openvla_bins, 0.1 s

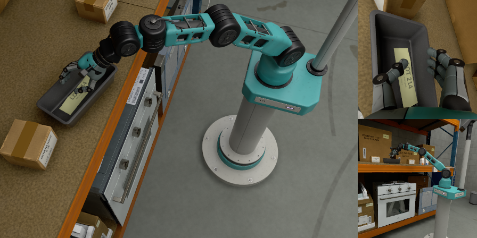R -319 -104 1095, -76 51 41, -64 -72 -28, 32, tips 0 -24 122, 19 22 123, 0 23 123, -19 23 124. Camera 2175, 2 -46 -89

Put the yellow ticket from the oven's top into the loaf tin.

135 122 121 128 128 128 77 128 128 128 128 128 128 128 128 128 128 128 128
